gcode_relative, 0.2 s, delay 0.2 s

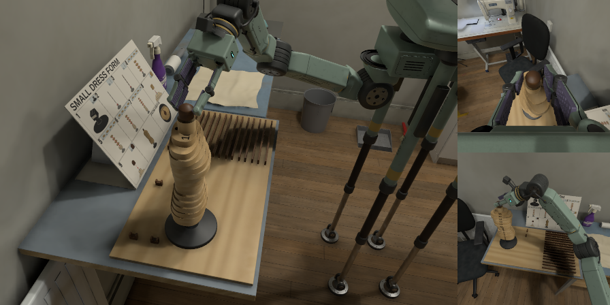R 752 496 389, 31 77 -56, 93 -37 -1, 38. Base. Camera 643 1059 756, 3 -76 -65, -100 -8 4

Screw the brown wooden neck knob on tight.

G91 G1 X1.5 Y0.7 Z0.1 A0.0 B-0.1 C8.7 S38.0
